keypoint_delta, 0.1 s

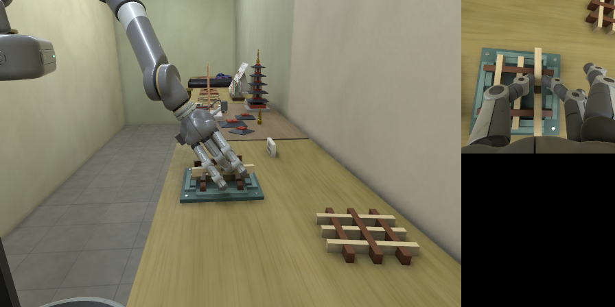R -8 300 781, 59 81 1, 9 -6 -99, 7, tips 0 -17 175, 30 95 176, 0 14 178, -30 95 176. Camera 378, 0 32 95, 100 0 0

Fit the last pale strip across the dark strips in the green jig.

R495509497501500487498501502t500521491i500500500m500467482r500500500
